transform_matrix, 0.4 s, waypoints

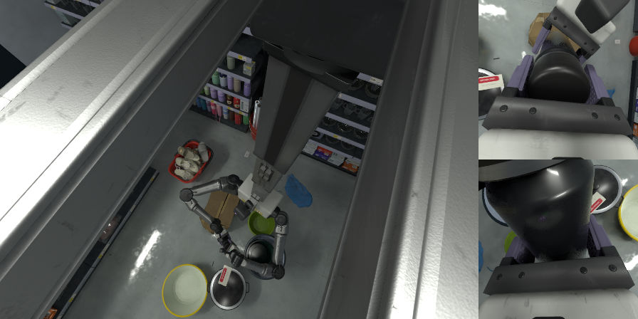R 424 -18 731, 27 74 -62, 94 -34 0, 70. L 439 22 811, -14 -68 -72, -98 -3 22, 66. Base. Camera 378 86 2518, -30 -23 -92, -61 79 0
right matrix: 0.209 0.940 0.269 0.424 0.582 -0.341 0.738 -0.018 0.786 0.002 -0.618 0.731; gripper: 0.070
left matrix: 0.170 -0.975 -0.140 0.439 -0.733 -0.030 -0.680 0.022 0.659 0.218 -0.720 0.811; gripper: 0.066
base: 0.000 0.000 0.000

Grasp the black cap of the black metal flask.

right matrix: 0.211 0.940 0.269 0.424 0.582 -0.341 0.738 -0.018 0.785 0.001 -0.619 0.731; gripper: 0.094
left matrix: 0.170 -0.975 -0.143 0.439 -0.733 -0.028 -0.680 0.022 0.659 0.220 -0.719 0.812; gripper: 0.056
